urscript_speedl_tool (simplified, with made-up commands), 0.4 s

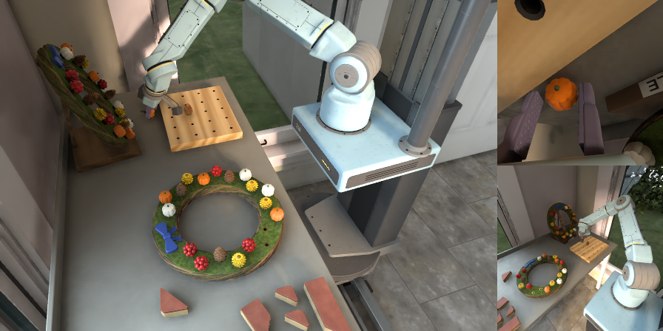R -321 699 970, -36 93 10, -24 1 -97, 40. Base. Camera 724, 0 69 72, 100 0 0

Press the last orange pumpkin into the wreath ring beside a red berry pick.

speedl(in_tool([0.000, -0.005, 0.018, 0.00, 0.00, 0.00]), a=5)
rq_move(112)
set_base([0.000, 0.000, 0.000])
